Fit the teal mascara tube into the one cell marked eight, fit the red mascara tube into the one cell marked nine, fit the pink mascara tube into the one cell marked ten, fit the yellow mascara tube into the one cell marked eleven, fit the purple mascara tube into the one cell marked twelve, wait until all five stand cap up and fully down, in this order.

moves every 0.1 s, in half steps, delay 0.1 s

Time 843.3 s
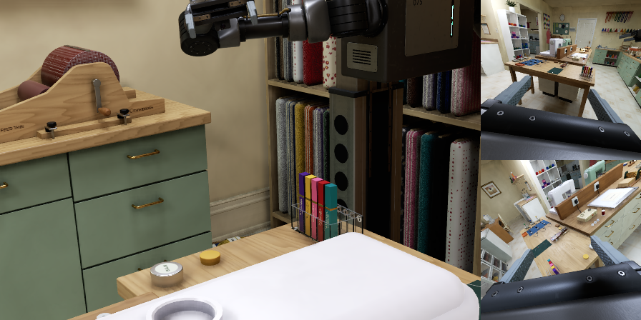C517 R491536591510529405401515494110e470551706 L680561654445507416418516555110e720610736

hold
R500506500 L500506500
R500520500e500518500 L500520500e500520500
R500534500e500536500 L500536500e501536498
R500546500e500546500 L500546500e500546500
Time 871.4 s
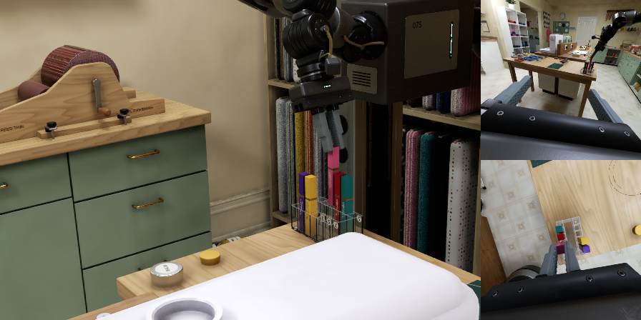C517 R540593566519593468414500450015e507519647 L680576654445507416418516555110e720625736

R500510500
R500510500
R499510502
R499510502
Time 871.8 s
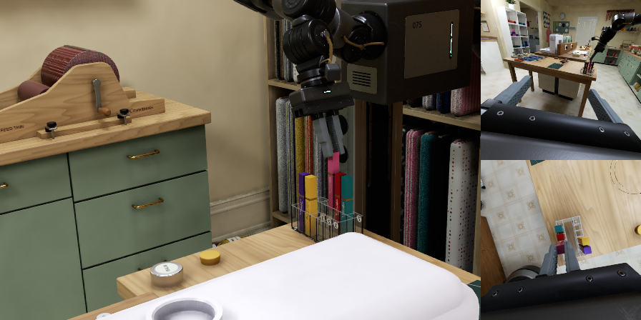C517 R540596566519593468414500450015e507521647 L680576654445507416418516555110e720625736

R500510500
R500510500
R500510500
R500510500
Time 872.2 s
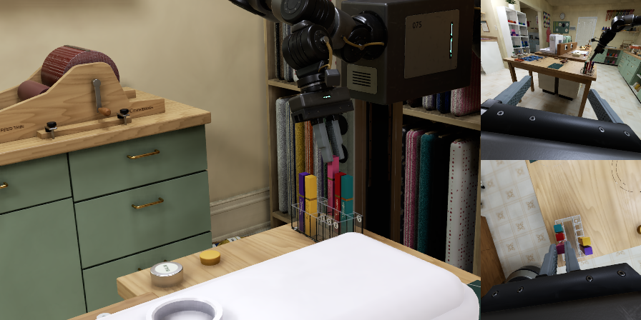C517 R540598566519593468414500450015e506522646 L680576654445507416418516555110e720625736

R500512500
R500512500
R500510500
R502510501
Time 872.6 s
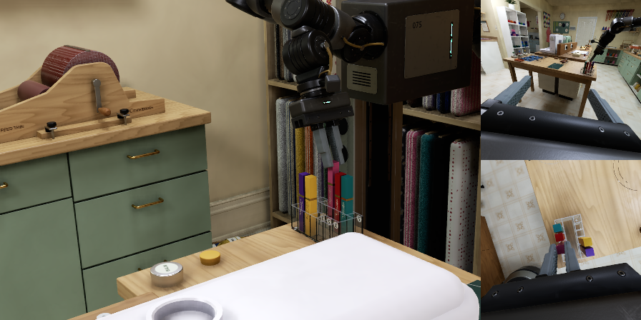C517 R540601566519593468414500450015e506523646 L680576654445507416418516555110e720625736

R502512501
R500510500
R500510500498500499500
R500510500
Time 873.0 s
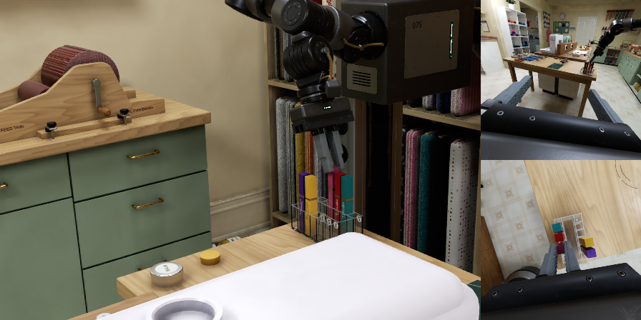C517 R540603566519593468414500450015e506525645 L680576654445507416418516555110e720625736

R500510500
R500508500
R500506500
R499506502
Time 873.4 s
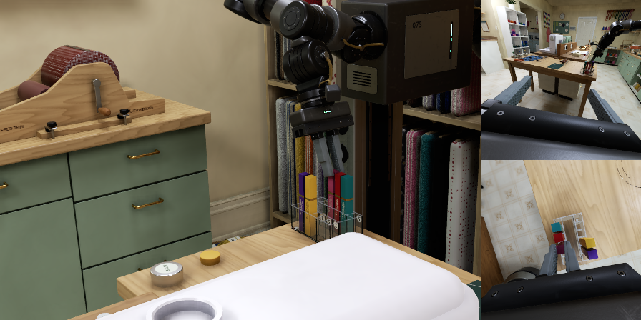C517 R540605566519593467414500450015e505526645 L680576654445507416418516555110e720625736

R500500500
hold
hold
hold
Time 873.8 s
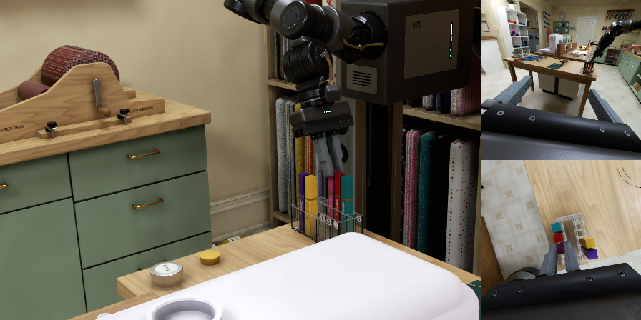C517 R540605565519593468414500450015e505526645 L680576654445507416418516555110e720625736

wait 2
R500500500500500500516
hold
R499500502
hold
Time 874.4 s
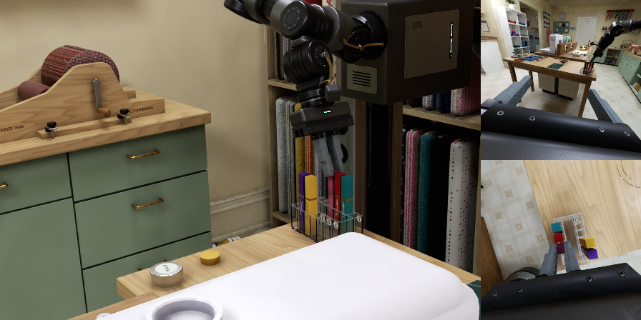C517 R540605565519593467414500450016e505526645 L680576654445507416418516555110e720625736

hold
R500494500
R502488501
R502478501
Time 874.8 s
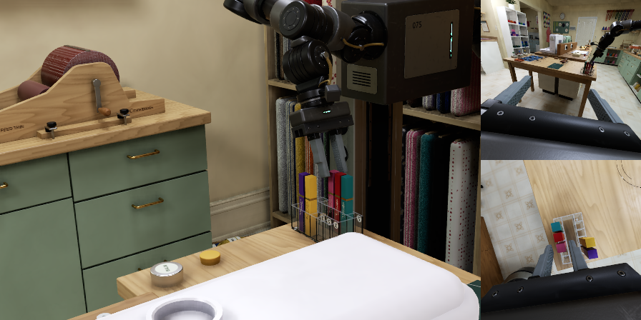C517 R540605566519593468414500450031e505526645 L680576654445507416418516555110e720625736

R500472500
R495476498
R490486493502500501500
R479494488
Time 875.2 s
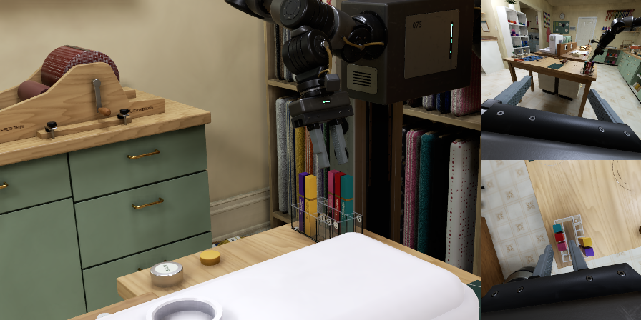C517 R540600565519593467414500450031e506523646 L680576654445507416418516555110e720625736

R469500481502500501500
R463502479
R462502476
R469502481
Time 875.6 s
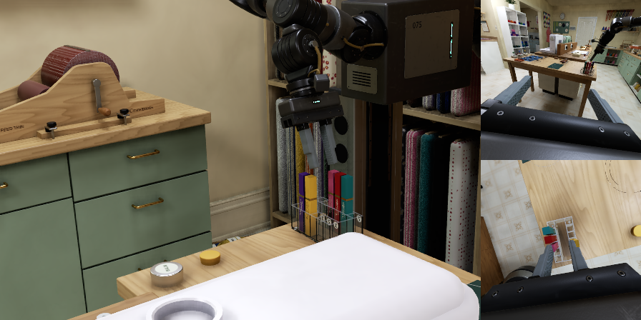C517 R534599562518593469414500450031e507523645 L680576654445507416418516555110e720625736

R481502489501500503500
R492502494
R497500497500500500500
hold
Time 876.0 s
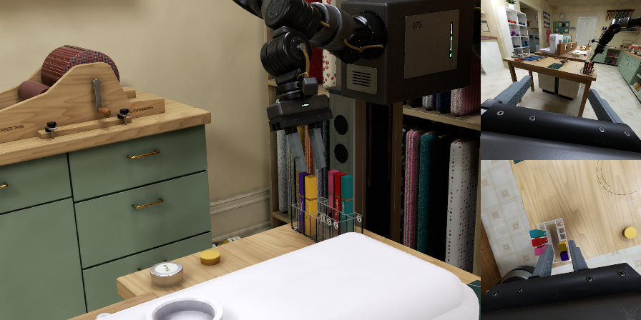C517 R529600559517594469414500450031e509523643 L680576654445507416418516555110e720625736

hold
hold
hold
R500504500
R500508500
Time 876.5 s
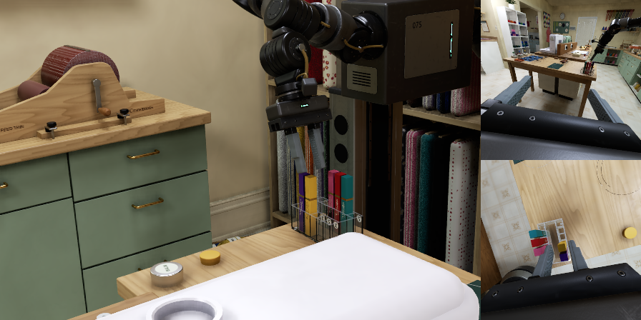C517 R529600559518593469414500450031e509523643 L680576654445507416418516555110e720625736

R500514500
R500518500
R500516500
R500514500
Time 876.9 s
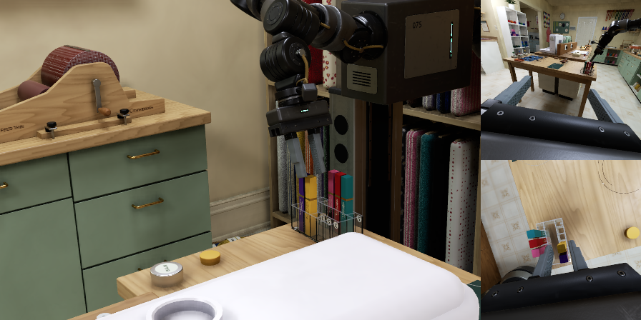C517 R529603559518593469414500450031e509525642 L680576654445507416418516555110e720625736

hold
R501504503
hold
R500500500500500500469
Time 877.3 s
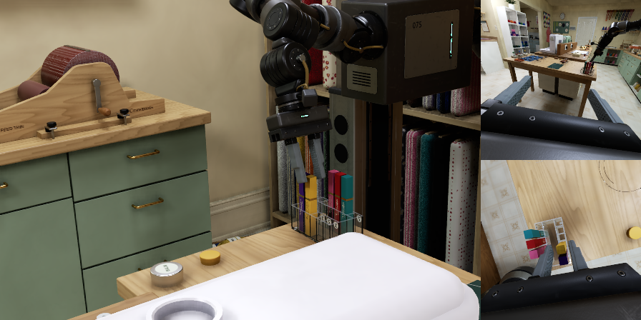C517 R529605559518593469414500450031e509526642 L680576654445507416418516555110e720625736

hold
hold
hold
hold
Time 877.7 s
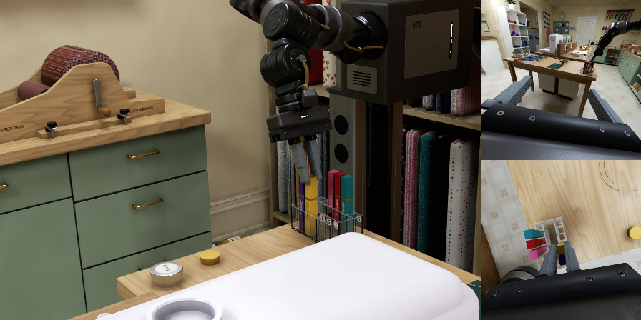C517 R529605559518593469414500450015e509526642 L680576654445507416418516555110e720625736

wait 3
R501484503
R501466503
R499454502
R498450499
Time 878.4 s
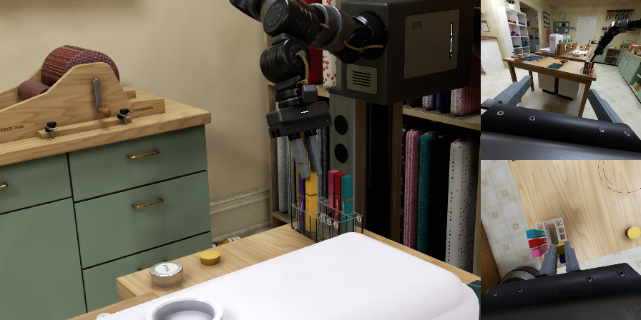C517 R529602559518593469414500450015e509524643 L680576653445507417418516555110e720625736

R501454498
R504460500
R515470507
R525480512
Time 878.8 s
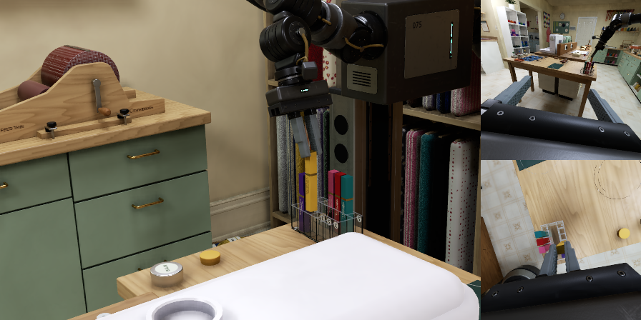C517 R529592559518593469414500450015e511519644 L680576654445507416418516555110e720625736

R523490522
R515500531
R503506537
R499508537498500499500e463516523
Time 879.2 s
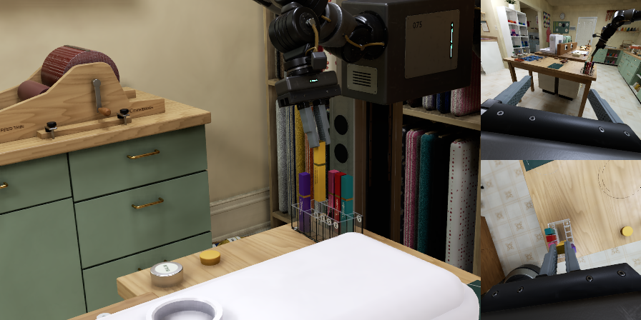C517 R534590563518593469414500450015e509517647 L680576654445507417418516555110e720625736

R510510531e468520518
R521510523e482514510
R518506513501500498500e494504504
R515502505
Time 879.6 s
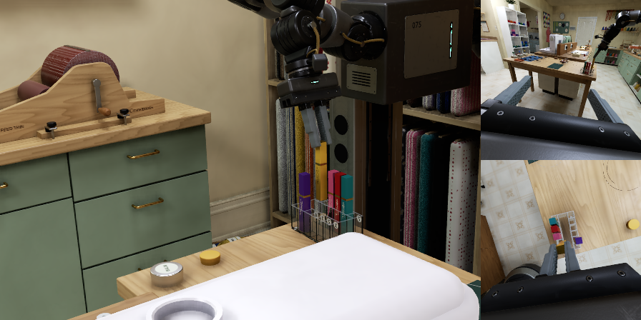C517 R535592570518593468413500450015e503520651 L679576654445507417418516555110e720625736

hold
R504502502
R502500501
hold
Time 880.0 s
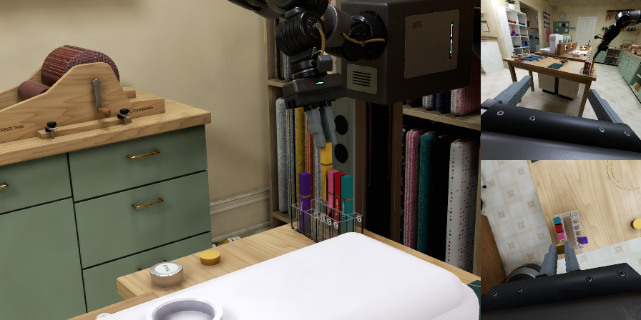C517 R538592570519593468413500450015e503520651 L680576654445507416418516555110e720625736

hold
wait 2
R500502500
R500506500
R502508501
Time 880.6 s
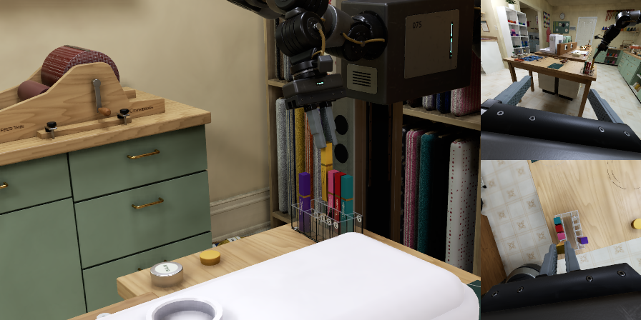C517 R538592570519593468413500450015e503520651 L680576654445507417418516555110e720625736

R502510501
R500510500
R500512500
R500512500
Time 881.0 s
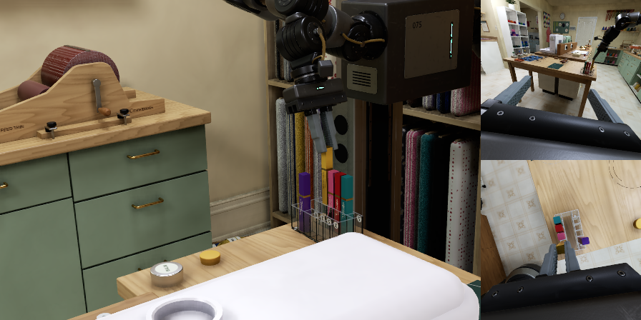C517 R538595570519593468414500450015e502521650 L680576654445507416418516555110e720625736

R500510500
R500510500
R500510500
R500510500
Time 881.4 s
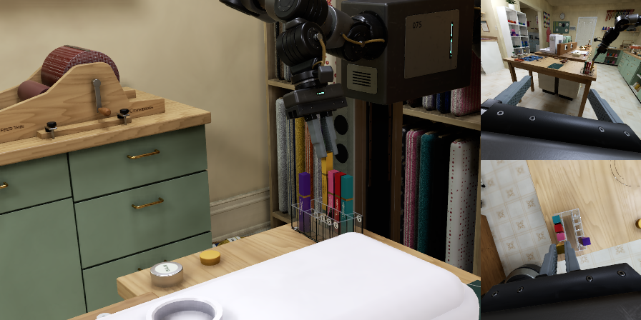C517 R538597570519593468414500450015e502523650 L680576654445507416418516555110e720625736

R500512500
R500512500
R500510500
R499510502
